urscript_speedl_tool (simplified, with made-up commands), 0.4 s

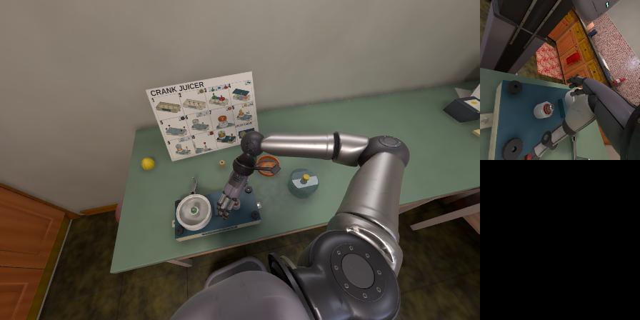R -13 532 214, -4 100 -2, -54 -4 -84, 81, tips 11 -28 93, 18 108 91, 3 107 94, -11 94 96. Base. Head -22 55. Camera 637, 0 82 57, 100 0 0

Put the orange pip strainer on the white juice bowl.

speedl(in_tool([-0.001, -0.018, -0.005, 0.00, 0.00, 0.00]), a=5)
rq_move(0)
set_thumb([0.001, 0.008, 0.006])
set_index([-0.002, -0.012, 0.009])
set_middle([0.000, -0.013, 0.010])
set_ring([0.000, -0.013, 0.012])
set_base([0.000, 0.000, 0.000])
set_head([0.00, 0.00])
